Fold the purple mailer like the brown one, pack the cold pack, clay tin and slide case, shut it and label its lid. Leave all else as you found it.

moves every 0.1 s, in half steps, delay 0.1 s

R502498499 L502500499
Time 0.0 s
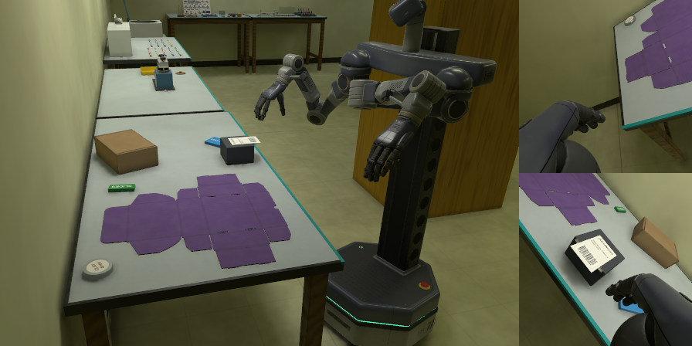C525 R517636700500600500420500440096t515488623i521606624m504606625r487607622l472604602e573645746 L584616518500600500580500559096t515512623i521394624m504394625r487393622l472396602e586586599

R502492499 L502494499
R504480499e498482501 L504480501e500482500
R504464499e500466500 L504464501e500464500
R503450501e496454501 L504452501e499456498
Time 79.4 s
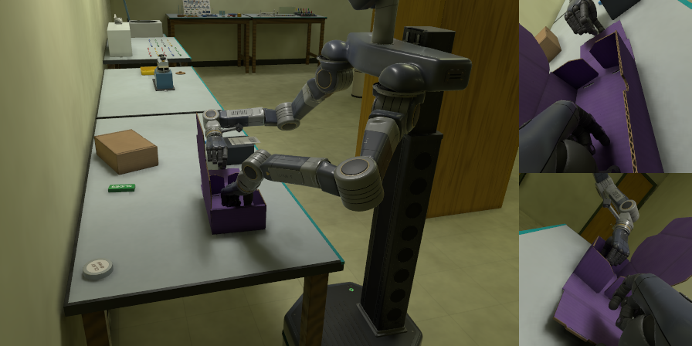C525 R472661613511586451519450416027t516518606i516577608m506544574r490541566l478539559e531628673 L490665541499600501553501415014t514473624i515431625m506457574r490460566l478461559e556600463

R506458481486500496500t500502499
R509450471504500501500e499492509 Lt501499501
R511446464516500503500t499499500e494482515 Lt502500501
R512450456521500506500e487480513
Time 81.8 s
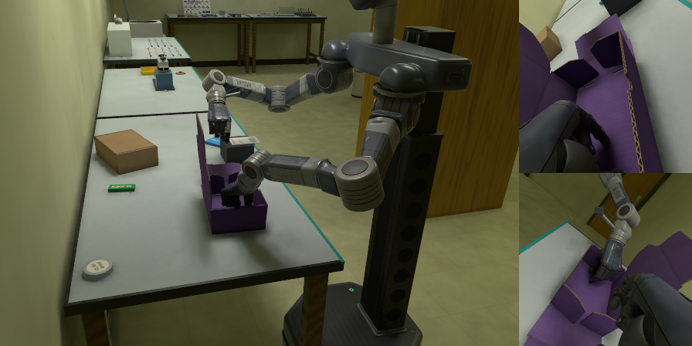C525 R474632606505596474521473406028t516517607i516577608m506544574r490541566l478539559e522613679 L490665541500600501554501416019t516477625i515430626m506457574r490460566l478461559e556600463

R487498568470500491500 L504514499
Lt500501500
Li500497500
R502500495 Lt499499500
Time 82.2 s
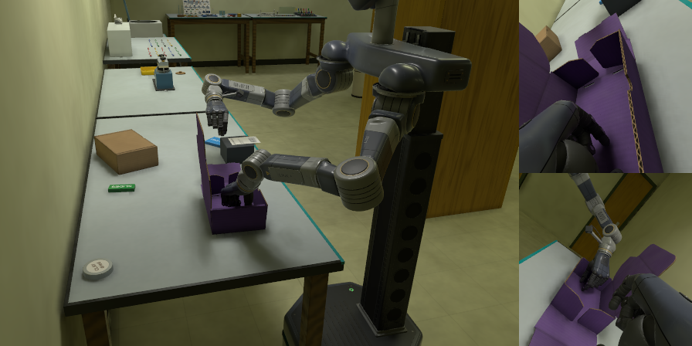C525 R472631618510590457520456413028t516517607i516577608m506544574r490541566l478539559e528617681 L490665541500600501554501416019t516478624i515431625m506457574r490460566l478461559e556600463

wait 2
Lt499499501
Lt498498501
hold
Lt498498500i500499500
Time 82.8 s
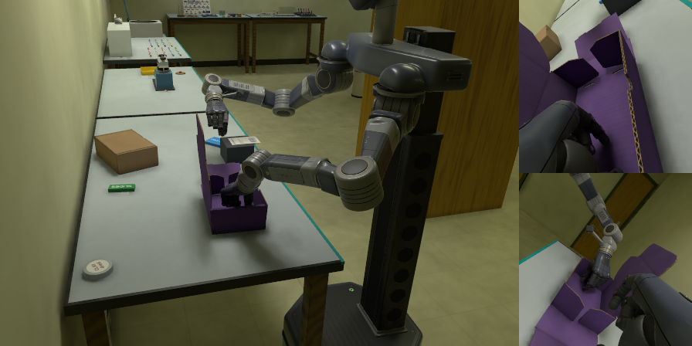C525 R472631618510590457520456412028t516517607i516577608m506544574r490541566l478539559e528617681 L490665541500600500554500416019t516477625i515429625m506457574r490460566l478461559e556600463

Li500501500
Lt498498500
R501524496515500506500
R497566486544500510500 Lt498497499i500502500
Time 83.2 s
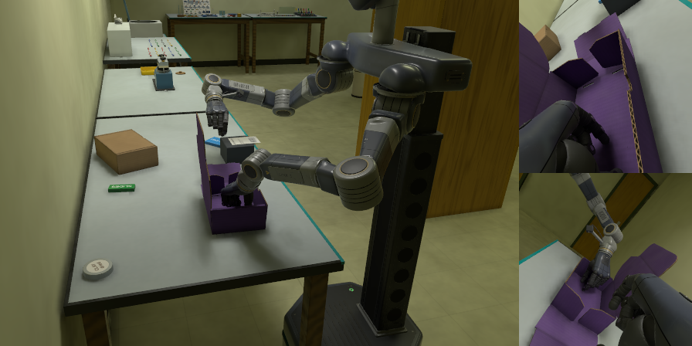C525 R472632618509591459520458412028t516517607i516577608m506544574r490541566l478539559e528617681 L490665541500600500554500416019t516477625i515429626m506457574r490460566l478461559e555600463

R496590482553500512500e487486500
R498586488537500510500e495498498 Lt498496499i500502500
R501576496519500506500e504512494 Li500502500
R501570497
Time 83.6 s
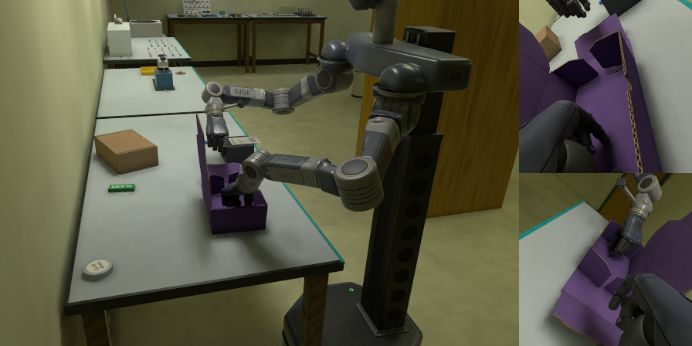C525 R471650616503599488522488403028t516517607i516577608m506544574r490541566l478539559e527616681 L490665541500600501554501416019t515477624i515429626m506457574r490460566l478461559e556600463

R502566499 Lt498495500i500503500
R500566500
R500550500501500502500 Lt498494500i500503500
R501522497 Lt498494499
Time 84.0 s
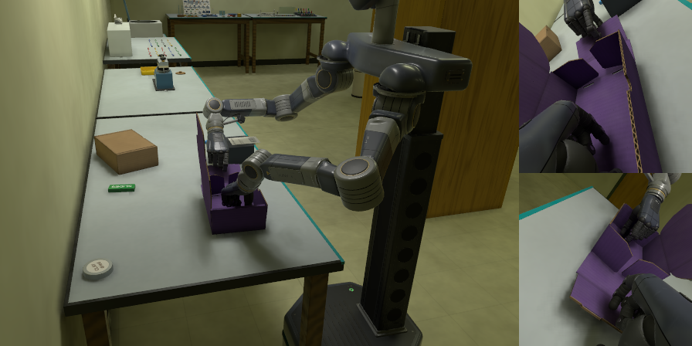C525 R471665616502599489522489403028t516517607i516577608m506544574r490541566l478539559e529621678 L490665541500600501554500416019t515477625i515429626m506457574r490460566l478461559e556600463

Li501504499
R500500500
Lt498493498i501505499
R501506497
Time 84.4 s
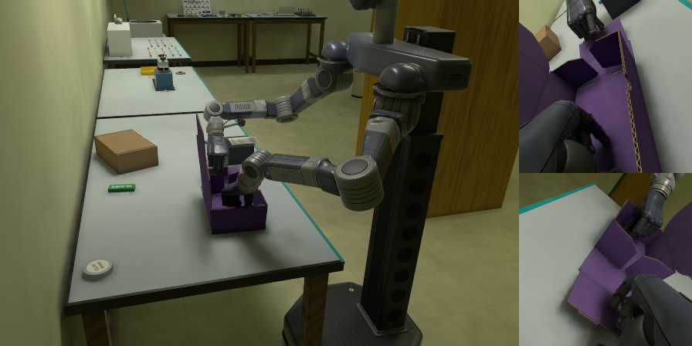C525 R471666616502599490522489403029t516517607i516577608m506544574r490541566l478539559e529623677 L490665541500600500554500416017t515476625i516432625m506457574r490460566l478461559e556600463

R502518493497500499500
R503522484i499500500 Li499501500
R506512475e497504492
R508504474e497500497 Lt499497500i499500500
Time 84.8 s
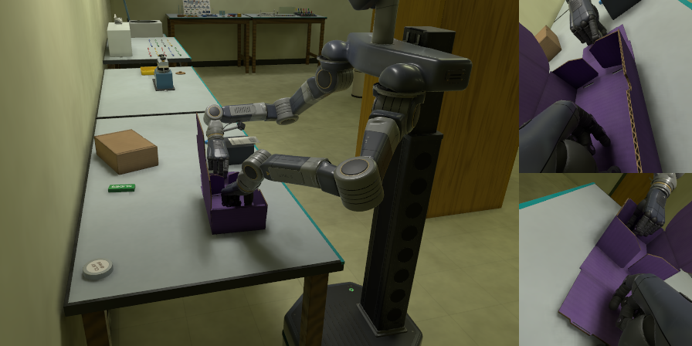C525 R471669614502599488522488403028t516517607i516576607m506544574r490541566l478539559e530624676 L490665541500600501554501416014t514474624i515433625m506457574r490460566l478461559e556600463

Rt501500500 Li499499500
R505498490490500497500
R504490492477500493500 Lt500498500i499498501
R502484495468500492500t501503499
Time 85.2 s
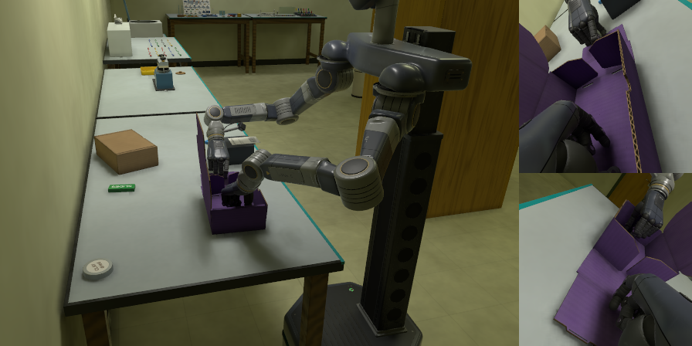C525 R472669613503599484522484404031t516515607i516577608m506544574r490541566l478539559e529624676 L490665541500600500554500416014t514474624i515433625m506457574r490460566l478461559e556600463

R503478497463498491500 Lt501498500i500497501
R501476502463500491500
R499474504465500491500t499500500 Lt501499501i499496501
R501472502468500492500t499499500 Li499496501
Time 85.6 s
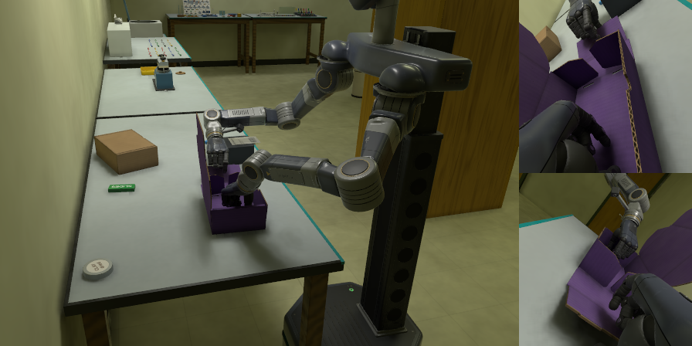C525 R472664611509591458520458412028t517518606i516577608m506544574r490541566l478539559e531628674 L490665541500600501554501416014t514473624i516433625m506457574r490460566l478461559e556600463

R500468500470500491500e497502492 Lt501500501
R502462493479500494500e496498499 Lt501501501i499496501
R504454482496500499500e498494505 Lt501502500
R507448472511500502500e498490511 Lt501502500i499496500
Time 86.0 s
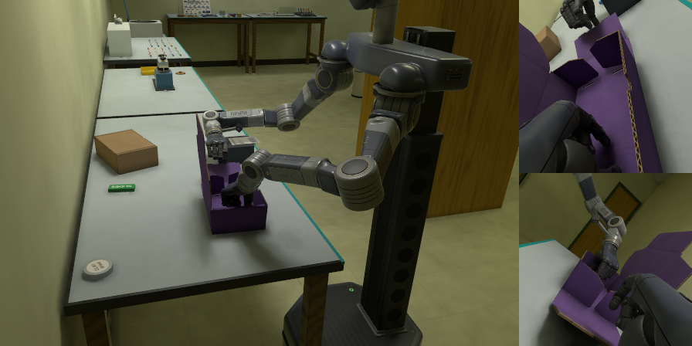C525 R472656610513581443518441421028t516517606i516577608m506544574r490541566l478539559e531629672 L490665541500600501554500416014t515473625i515432626m506457574r490460566l478461559e556600463

R511448464521500506500e490482514 Lt501503500i499495500
R513454453523500505500e485478512
R516458442521500506500 Lt501503501
R517464433516500505500 Li498495501
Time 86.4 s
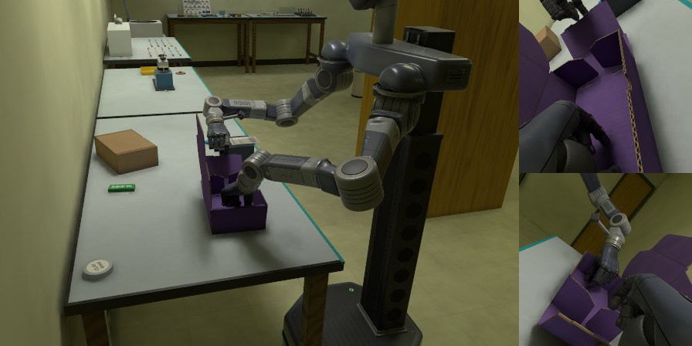C525 R474645602510589455520454413028t516517607i516577608m506544574r490541566l478539559e530626675 L490665541500600501554501416015t515474624i515432625m506457574r490460566l478461559e556600463

R518468428514500504500 Lt501504501
R520474428511500502500 Li499495501
R519478426510500503500e467482484
R519486426t501500500e469488479 Lt501504501
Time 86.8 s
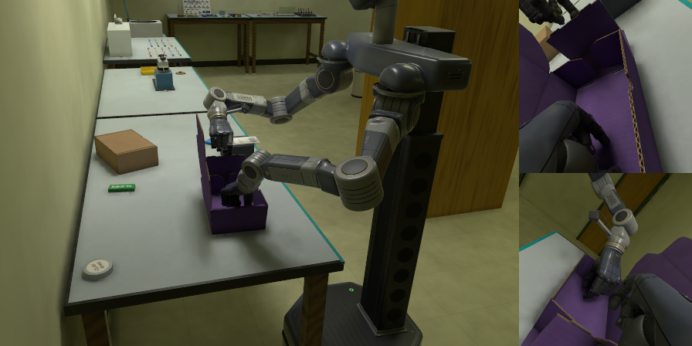C525 R478639587508593465521464409029t516517607i516577608m506544574r490541566l478539559e523622673 L490665541500600501554501416015t515474624i515431625m506457574r490460566l478461559e556600463

R519494426498500501500e476498474
R521502425491500499500 Lt501505501
R520508428486500496500
R509504465 Li499494501
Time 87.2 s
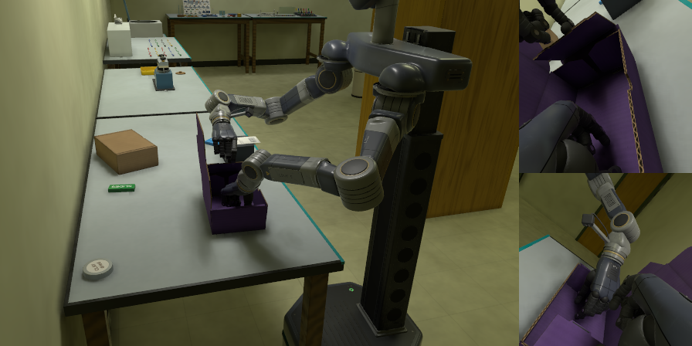C525 R482638570508593463521462410029t516517607i516577608m506544574r490541566l478539559e518621667 L490665541500600501554501416015t515474624i515431625m506457574r490460566l478461559e556600463

R494488525504502501500 Lt501506501
R484480571516502505500e498464537
R479488586523500507500e495456542 Lt501507501
R479492586528500507500t499500500e496456537
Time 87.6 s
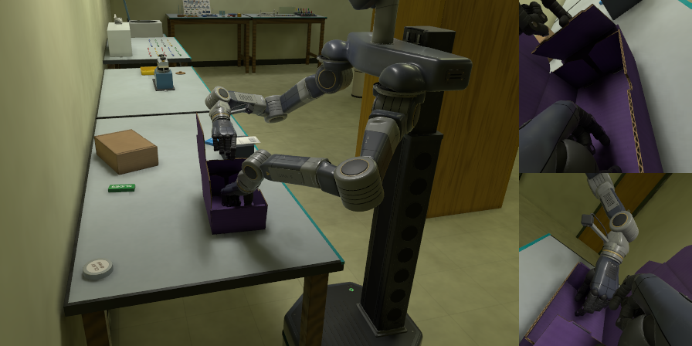C525 R480636577507595468521468408029t517517607i516577608m506544574r490541566l478539559e518620668 L490665541500600501554501416015t515474624i515431626m506457574r490460566l478461559e556600463

R479488581530500507500e494454532 Lt501507501
R481482585e507466533
R480482596495500498500e531494534 Lt501507501i498494500
R480484608474500492500e548520530
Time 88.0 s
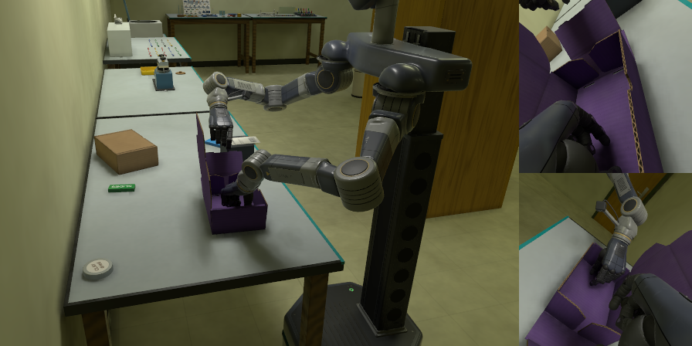C525 R476633597504598482522482404029t516517607i516577608m506544574r490541566l478539559e518611676 L490665541500600501554501416016t515474624i515431626m506457574r490460566l478461559e556600463

R478490615456498490500e550532521 Lt501508501
R484496590461498490500
R493498542480500496500 Li500498500
R500498506496500499500
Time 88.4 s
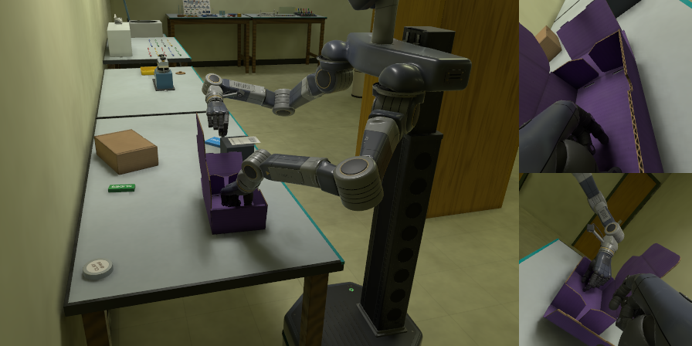C525 R472631617509590457520456412029t516517607i516577608m506544574r490541566l478539559e528617681 L490665541500600501554501416018t515476624i514428625m506457574r490460566l478461559e556600463

Li500499501
hold
Li500500501
hold
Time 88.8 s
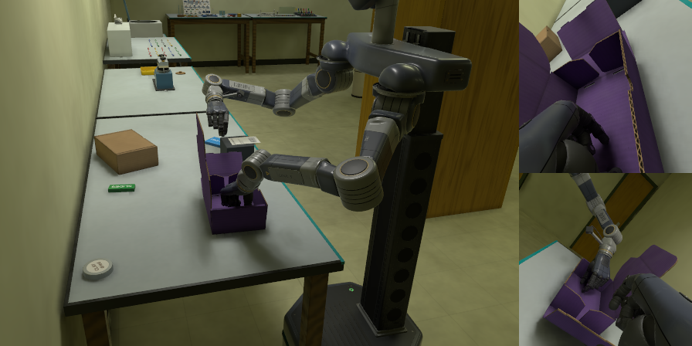C525 R472631617509590457520456413029t516517607i516577608m506544574r490541566l478539559e529617681 L490665541500600501554501416019t515477624i514428626m506457574r490460566l478461559e556600463

Rt501498504i499503506 Li500501500
Rt503491512i498512514 Lt500505501
Rt500482516i499522515 Lt500504502i500502500
Rt497477512i501523509 Lt500502502
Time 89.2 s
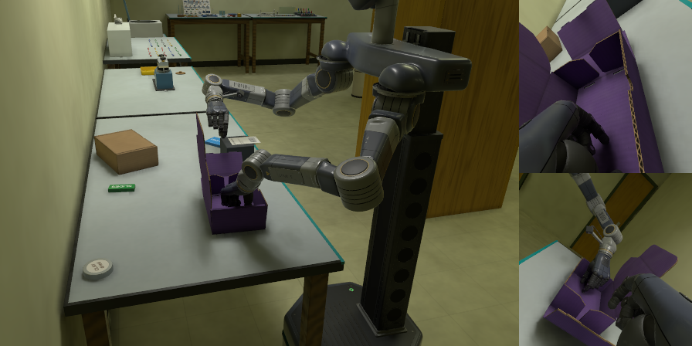C525 R472631617509590457520456413039t518511615i514586619m506544574r490541566l478539559e529617681 L490665541500600501554501416021t515479625i514428626m506457574r490460566l478461559e556600463

Rt498481505 Lt500502501
Ri501506499 Lt501501500
Rt500495499
Lt501501500
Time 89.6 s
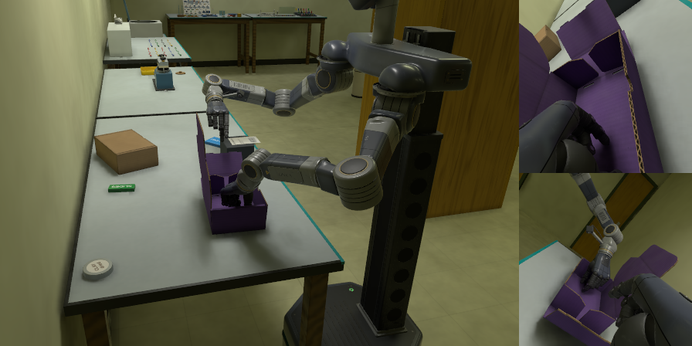C525 R472631617509590457520456413070t516489623i515604624m506544574r490541566l478539559e528617681 L490665541500600500554500416020t515478625i515430626m506457574r490460566l478461559e555600463

Lt501500500i501502499
R499506503t500502500i500502499 Lt501499500
R498522511497500499500
R496536520493500498500t500503501i500501500 Lt501499500
R495542523490500497500 Lt501499500i499499500
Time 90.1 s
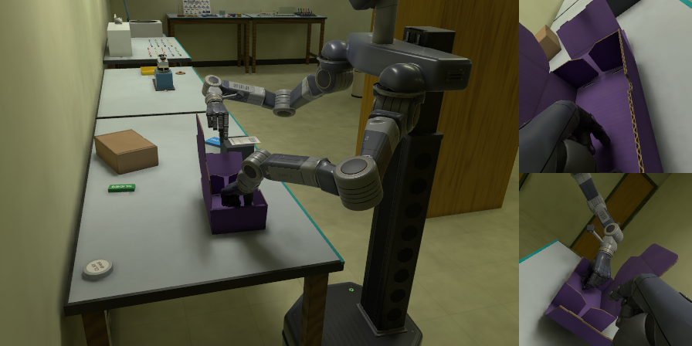C525 R472633618510589456520455413067t515490623i515600625m506544574r490541566l478539559e529618681 L490665541500600500554500416018t515478625i516431625m506457574r490460566l478461559e555600463

R495542523490500497500t500506501i499500500 Lt501499500
R495540523493500498500t500510502i500494502m500500499r500500498l501500499 Lt501498500
R496536520496500499500t500504500i500496500m500499500r500499500l501500500e501502497
R499528509500500500500t500507501i500493501m500500499r500500499
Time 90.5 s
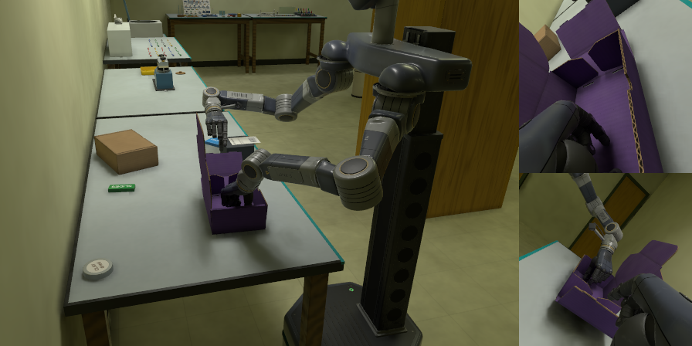C525 R471642623511586450519449416061t515496625i515600626m506544574r490541566l478539559e530622679 L490665541500600500554500416018t515477625i515431625m506457574r490460566l478461559e555600463

R499518498504500501500t500498499i500502499m500500501r500500501l500500501 Lt501497500
R502514493507500502500t500503500i500497500
R503512490507500502500t500511501i500488501m500500498r500500498l500501498 Li500500501
R503514490507500502500t500502500i500498500m499500500r500500499l501500500
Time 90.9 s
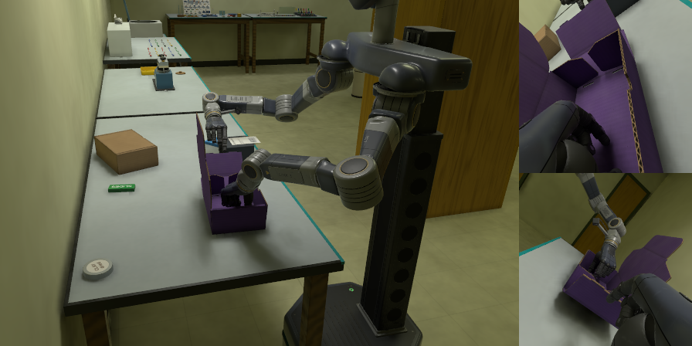C525 R471647624511587451520450415056t515499625i515596626m506544574r490540566l479539559e531622679 L490665541500600500554500416018t515477624i515431625m506457574r490460566l478461559e555600463

R502512489505500502500t500506500i500495500m500500499r500500499l500500499 Lt501496500i499500501
R505510484t500494499i500506499m500500502r500500501l500500501
R508504474500500500500t500502500i500497500m500500501 Li499499500
R512498460495500498500t500497499i500503499
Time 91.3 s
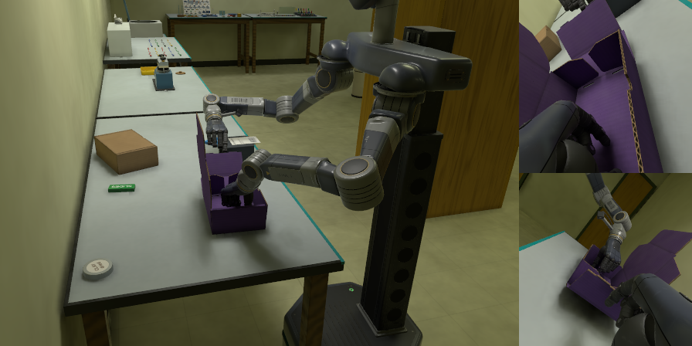C525 R471650622510589455520454414047t515505625i515589626m506544573r490540565l479539559e531623678 L490665541500600501554500416018t515477625i515432626m506457574r490460566l478461559e556600463

R512494449490500497500t500502500i500498500m500500499e502514489 Lt501495499i499498500
R513494445489500498500t500497499i500503499m500500501e502516487
R513494445489500498500m500500501e503518484
R515494444489500498500i500503500e502520482 Lt502495499
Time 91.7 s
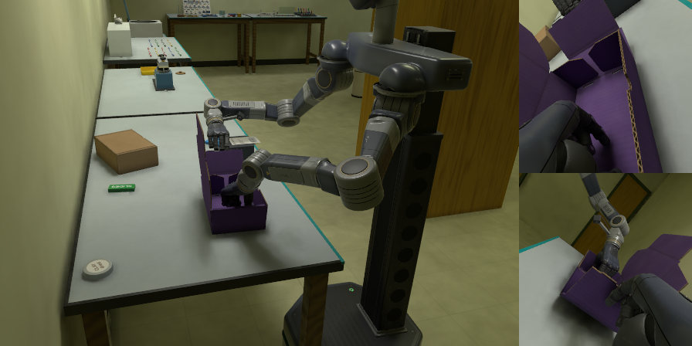C525 R473649611511586450519448417048t515503625i515590626m506544574r490540566l478539559e532626675 L490665541500600500554500416018t515477624i515431625m506457574r490460566l478461559e556600463

R515492446489500498500i500503500e502518482 Lt502494499
R515494446489500498500m500500499 Li500498500
R513496447488500496500t500501500i500501499
R513498445482500496500 Lt501495500
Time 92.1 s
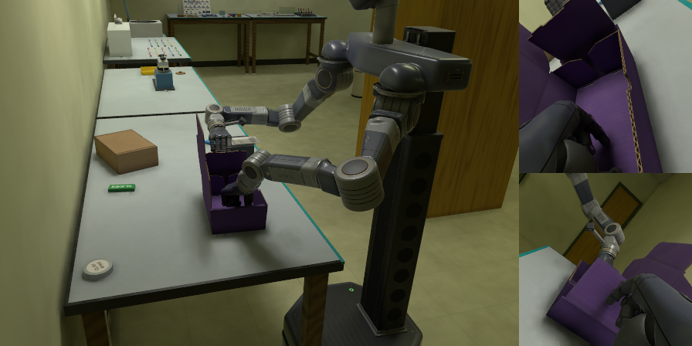C525 R476648599513581443518441421052t515501624i515592626m506544575r490540566l478539559e533631671 L490665541500600501554501416017t515476624i515431625m506457574r490460566l478461559e556600463

R515500446477500495500t500503500i500499500
R514502449477500495500t500502500i500499500
R512502449482500496500t500502500i500497500e505518477
R511502452i500498500e499510485
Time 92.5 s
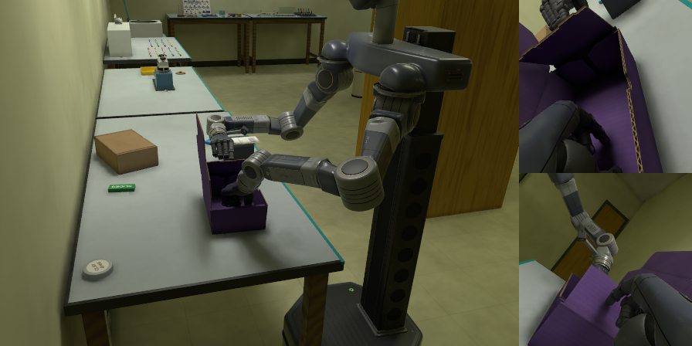C525 R479647587516571431516429431049t515503624i515591625m506544574r490540566l478539559e534636665 L490665540500600500554500416016t515475624i515430625m506457574r490460566l478461559e556600463

R511502458504500501500t500504500i500497500e497504491
R510504467514500504500t500502500e493496498 Lt500497500i499499501
R507504477522500507500t500503500i500497500e487488506
R503504484530502509500e480478515
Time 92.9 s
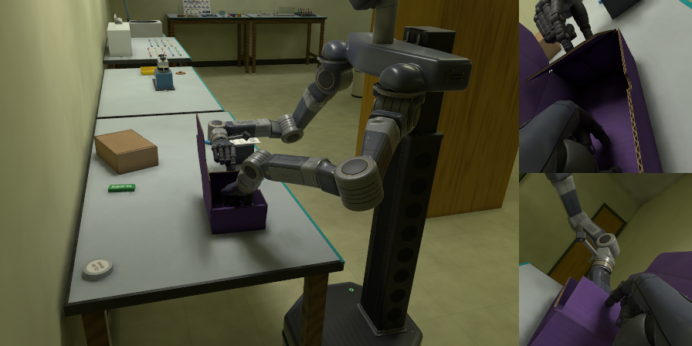C525 R481648578516571431516430431045t515506624i515587625m506544574r490540566l478539559e533637663 L490665540500600500554500416016t515475624i515430625m506457574r490460566l478461559e556600463

R502506489535502509500t500502500i500497500
R503506490535500509500t500507500i500493500m500500499r500500499
R503506490537500509500t500510500i500490500m500500497r500500497l501500498
R503508490537500509500t500509500 Lt501497499
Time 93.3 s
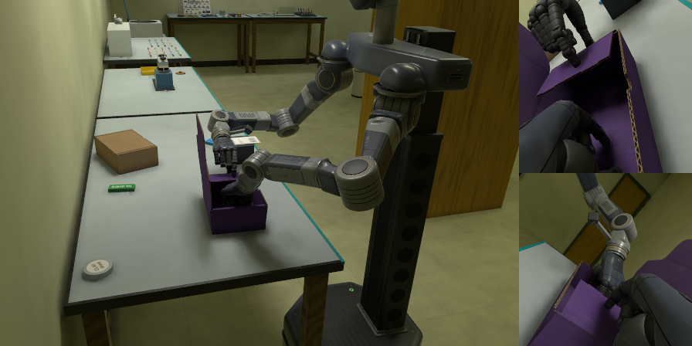C525 R482649576511586451520450416041t515508624i515584625m506544574r490540566l478539559e528632666 L490665541500600501554501416016t515475625i515431626m506457574r490460566l478461559e556600463

R502508493535500509500t500508500i501493500m500500497r500500497l500500497 Li500498500
R502506493535500509500t500508500i501494500m500500498r500501498e457454504
R502508495537500509500t500508500i500494500 Lt500498500
R502508495537500509500t500509499i500493499m500500499r500501499l501501499
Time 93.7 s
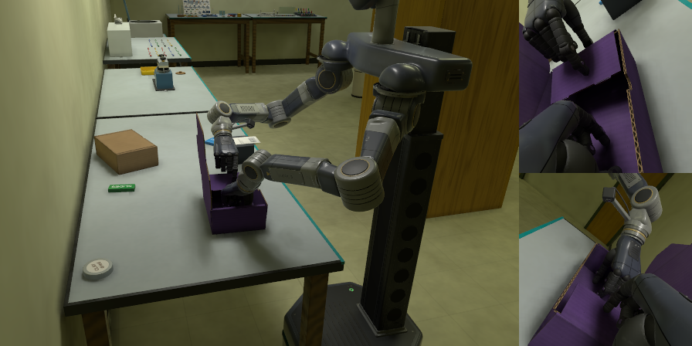C525 R482651575505597476522476405034t515513624i515578625m506544570r490540562l478539556e519623667 L490665541500600501554501416015t516474624i515431625m506457574r490460566l478461559e556600463

R502508495535500509500t500510499i500491499m500500498r500500498
R502510495535500509500t500508499i500493499l500501499 Li499498500
R502512495532500508500r500500499 Lt499500500
R501512497530500507500i501496500e464462476
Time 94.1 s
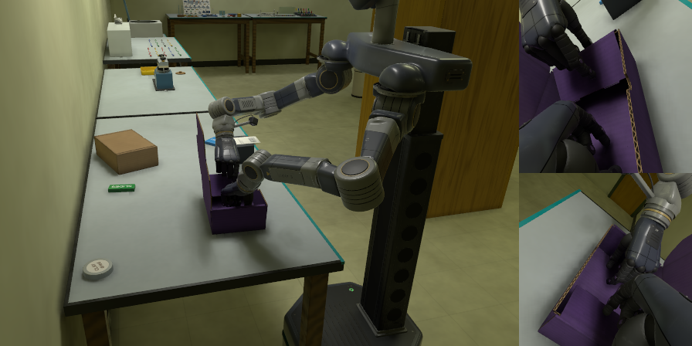C525 R482653575499600504522504403028t515516624i515574625m506544568r490541560l479540555e510613664 L490665541500600501554501416015t516474624i515431625m506457574r490460566l478461559e556600463

R501514502526500508500t501508499e471466476 Lt500501500
R499518504523500507500t501511499i501495500
R498522507518500504500t500510499i500494499 Lt500502501
R498524513513500502500t500511499i500493499
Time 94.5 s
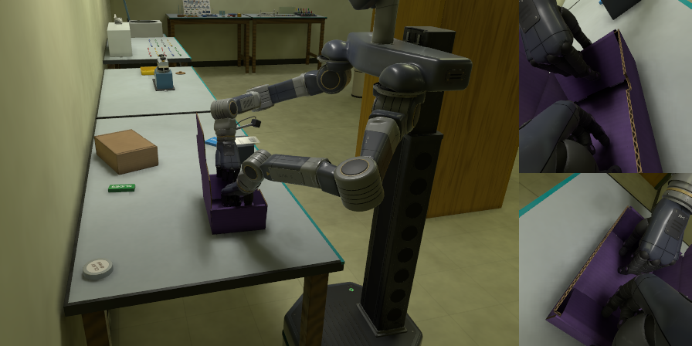C525 R481656576494597524522525405022t515520624i516570625m506544568r490541560l478541555e503606659 L490665541500600501554501416015t515474624i515431625m506457574r490460566l478461559e556600463

R499522515507500502500t500511498i500493499
R499514509t501510498i501492498 Lt500503501i500498501
R499506504502500499500t501509498i502491498m500501498r500501498l501500498
Rt501505499i501495499m500500497l501501498 Li500498501
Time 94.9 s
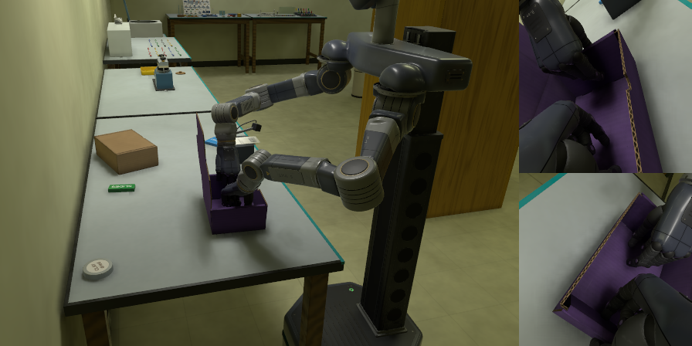C525 R481659578492595529521530407012t515527623i515565624m506544568r490541560l478541555e503606658 L490665541500600501554501416015t515473624i515431625m506457574r490460566l478461559e556600463

Rt500503500i500498500m500500497r500501497 Lt499504501
R500506506t500508499i500492499m500500499r500500499 Lt499505501
R500504506t501514497i502487497m500500501l500499500
R499502504t501516496i502484496r500500501l500499501
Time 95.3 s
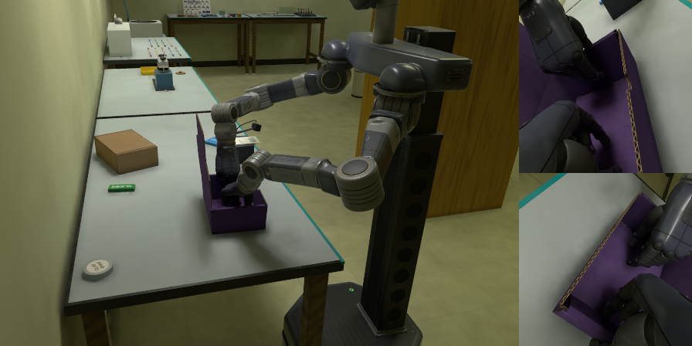C525 R481659578493595530521531407013t515527624i515565624m506544565r490542558l479541553e503606658 L490665541500600501554501416015t516474624i515431626m506457574r490460566l478461559e556600463

R499500504t502517495i503483495 Lt499506501
R499498504t502518495i503482495
R499494504t502519494i503481494 Lt498506501i499496500
R501492504i503480493 Lt498506501
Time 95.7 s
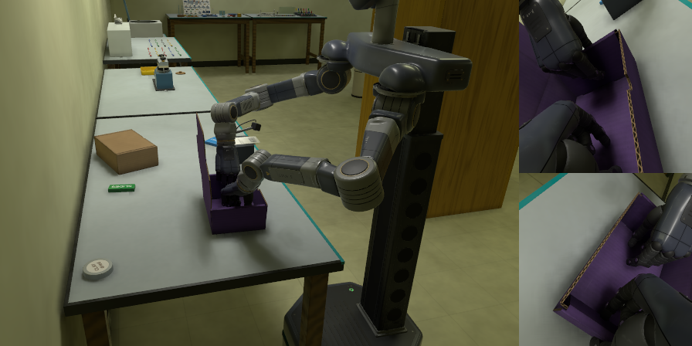C525 R481659578493595530521530407010t516529624i516565624m506544566r490542559l478541554e503606658 L490665541500600501554501416015t516474624i515432626m506457574r490460566l478461559e556600463

R501490502t501519493i503478492
R500490500 Lt498507501
R500490500t502520493i504476491r500500499l500500499
R501490502t502523492i504473490m500501499
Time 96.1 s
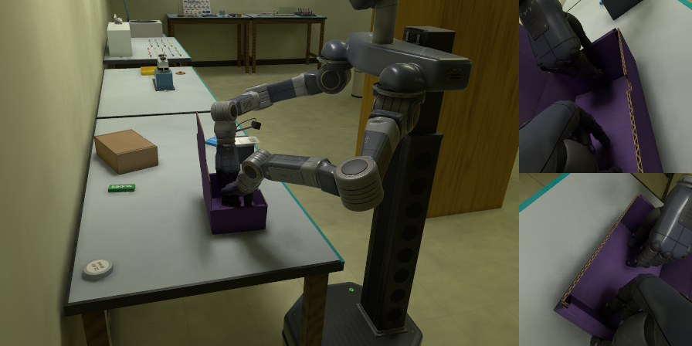C525 R481658579493595530521530407009t516530623i516565624m506544566r490542559l478541554e503606659 L490665541500600501554501416015t515475624i515432625m506457574r490460566l478461559e556600463

R501488502t502524491i504472489l500501499 Li499495501
Rt501525490
R502492499t500526489i499475488r499501499 Li499494502
Rt503527488i503480490m500500499
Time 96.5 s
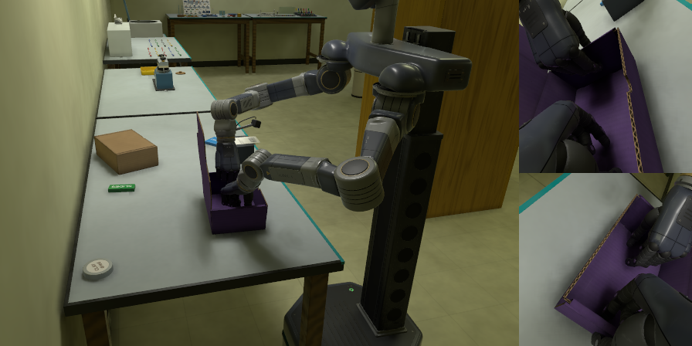C525 R481656579493595530521531407000t516534623i517553622m506545565r490542558l478541552e503605659 L490664541499600502554502416017t515476625i515432625m506457574r490460566l478461559e556600463

Rt504529487i504481491l500500499 Li499493502
Rt503530486i503479490r500500499
R503498497t504531485i504478489 Li499492502
R501504497t504532484i505477488m500500498 Lt500502500
R501512497 Li499491501
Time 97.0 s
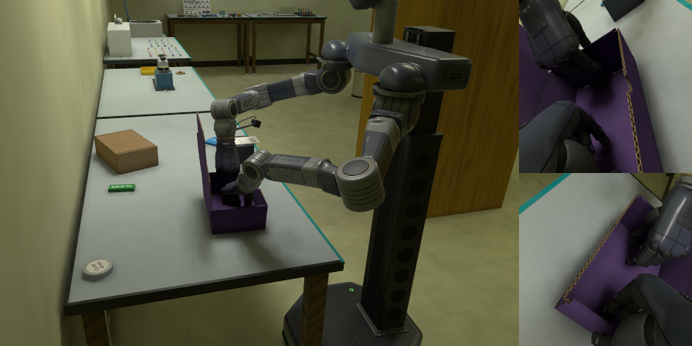C525 R481656579493595530521531407000t516535623i517553623m506545564r490543557l478541552e503605659 L490664541499600502554502416018t514478625i515433625m506457574r490460566l478461559e556601463

R503516497 Lt500501500
R502516495
R502520495e499502496 Lt500501500
R503528497i504479489r500501499 Lt500501500
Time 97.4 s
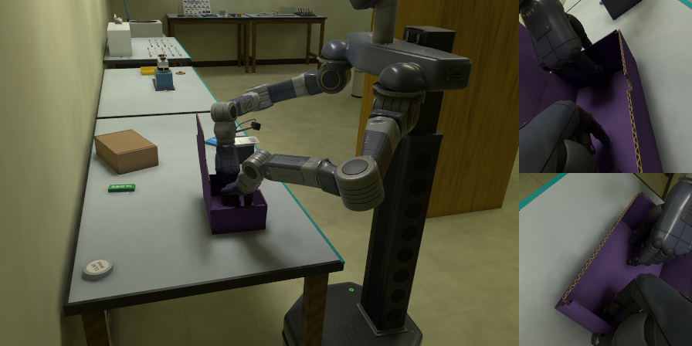C525 R481659579493595530521530407000t516534623i517552622m506545563r490542557l478541551e503606659 L490665541500600501554501416020t514477624i515429626m506457574r490460566l478461559e556600463

R501534497t504533485i505478488 Li499496500
R502538499 Lt501501500i499497500
R503542501
R503544503 Lt501501500i499499500
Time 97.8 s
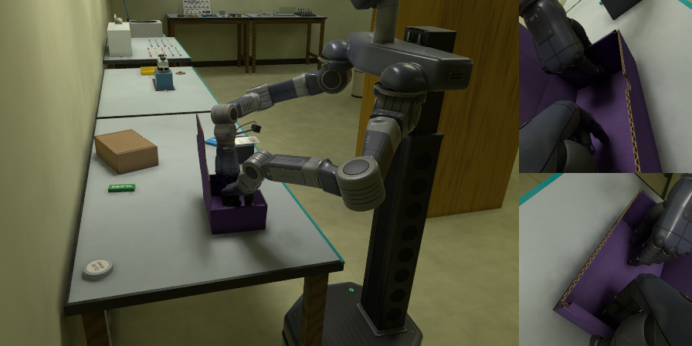C525 R481660578493596529521530407001t516530624i518548620m506545563r490543556l478541551e503607658 L490665541499600501554501416019t514477624i514428626m506457574r490460566l478461559e556601463

Lt502500501i500499501
Li500500501
hold
Li500501500
R501526504t501523492i502489495
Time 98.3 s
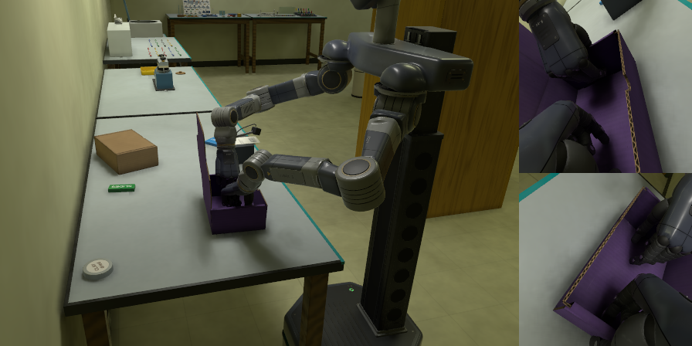C525 R481662578492596528521529407002t516530624i518547620m506545563r490543556l478541551e504608658 L490665541499600501554501416019t514477624i515428626m506457574r490460566l478461559e556601463

R501522504t500504499i500498499 Lt502499500
R501516504t500499500i500501500 Lt503499500i501502499
R501508504t500498500i499503501 Li500502499
R501498504t500498500i499504501 Lt503498500i500503499
R501492504t500495500i499508502m500500502r500499501l500499501
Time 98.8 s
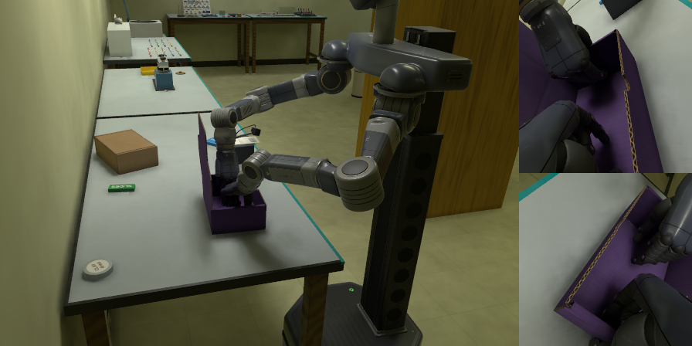C525 R481663578493595530521530407005t516527624i518549620m506545563r490543556l478541551e504608658 L490665540500600501554501416019t515477624i515429625m506457574r490460566l478461559e556600463

R503490501i498515503m500501504r500500503l501499504 L506502498i500502500
R503488501t499498500i498518504m500499505r500499505l501499503 L508478493i500502500
R503472501496500499500t499501500i498511503m500498507r500497505l501498503 L508444491t501502500i500499500
R503436503486500496500i499505502r500498505l500499504e503484520 L504414494t499503500e504454486
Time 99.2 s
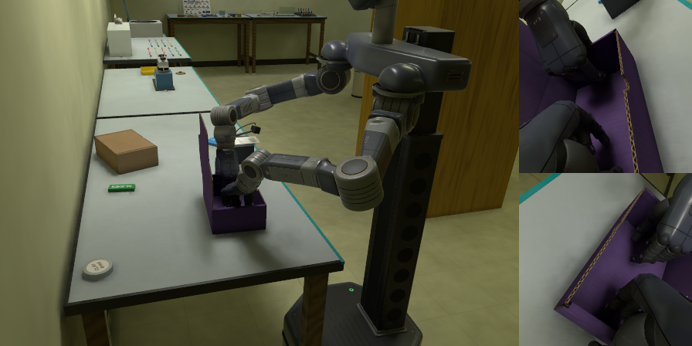C525 R481661579493595530521531407017t516523624i516564624m506545566r490543559l478540554e503607658 L490663540501600500554500416016t517475624i515431625m506457574r490460566l478461559e556599462

R502408506477500495500m500501503r500499504l500499504e506480530 L504402499t498505500i500495500e496446489
R501398508473500495500m500500502l500501503e509484531 L503398501e496448495
R498414524477502493500t500497501i500503500m500500502r500500502l501500502 L507414485e508458491
R488454563486510496500m500500502 L516452442e545482478
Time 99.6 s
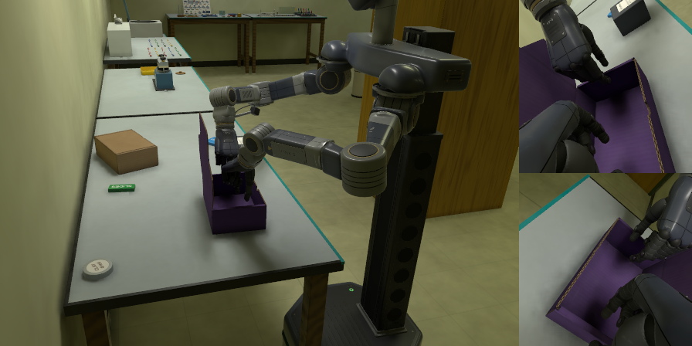C525 R481643579496599515522516404018t515524624i515569626m506544571r490540564l478539558e505604664 L491643539500600501554501416023t516479624i515426625m506457574r490460566l478461559e557589460

R484488596495518498500t500495500i500506500m500500502r500500501 L526484404e577508471
R482500608497522499500i500504500 L530496390e585518475
R482500608497522499500t500495500i500505500 L530496390e578512482
R480500608498522501500t500496500i500504500 L529494393e572510488
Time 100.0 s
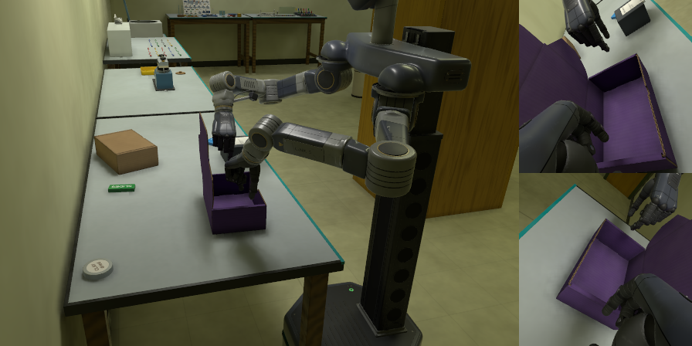C525 R478637597499600508511508401025t515519624i515575626m506544574r490540566l479539560e516605678 L495636521500600501554501416024t515480624i515425625m506457574r490460566l478461559e571588454

R481500610500520500500t500495500i500505500 L529494393e561508494
R481500610499520498500t500495500i500504500 L529496393e558510497
R480500608497522499500t500495500i500504500 L526496409e540506499
R482498608498522501500t500495500i500505500 L515498452e521500499
